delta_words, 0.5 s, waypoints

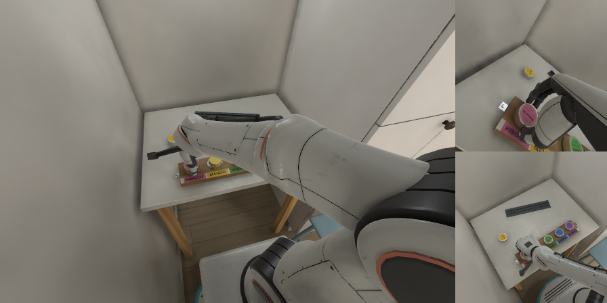R -132 567 448, 0 100 -1, -29 1 96, 58, tips 21 27 177, 34 107 178, 9 106 178, -14 61 80, -31 59 72. Camera 622, 0 74 67, 100 0 0

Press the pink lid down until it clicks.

R up 18 tipaway 0 close 17t500510500i500490500m500490500r500496514l501496512
